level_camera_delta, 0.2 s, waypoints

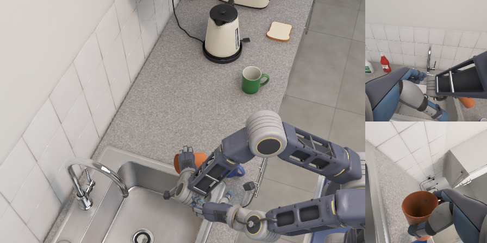R -40 1389 814, 11 87 48, -19 -45 87, 62, tips 13 2 104, 17 77 105, 4 77 105, -10 73 102. L 35 1188 582, -6 63 77, 99 -7 13, 81, tips 13 10 103, 18 -89 104, 3 -89 105, -11 -90 102. Camera 2444, -3 81 58, 100 4 0

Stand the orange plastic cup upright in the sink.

R470516490492498515486t500518499i500491500m500495499r500498500 L500500500
